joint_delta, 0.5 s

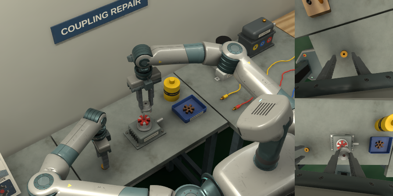R joints 100 -1 -86 72 -82 97 -106, 621 109 201, -1 -1 -100, 0 -100 1, 35. L joints 95 60 -101 112 90 -83 143, 548 351 58, 0 0 -100, 100 0 0, 56. Torso joints 680. Base. Camera -372 579 1394, 62 -30 -72, -46 -89 -3

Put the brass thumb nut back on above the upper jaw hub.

R481486488487481479497465 L498501499502497502500500 B500500500
